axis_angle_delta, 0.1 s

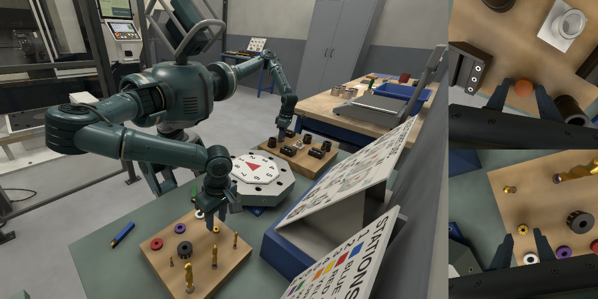R 442 -281 872, 0 0 -100, -13 -99 0, 36. L 359 362 859, 1 0 -100, 13 -99 0, 46. Base. Camera 687 -593 1350, -51 69 -51, 79 61 4

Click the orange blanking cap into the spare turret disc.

right position: 0.0 0.0 0.0
left position: 0.0 -0.1 0.0; gripper: 0.8
base: 0.0 0.0 0.0
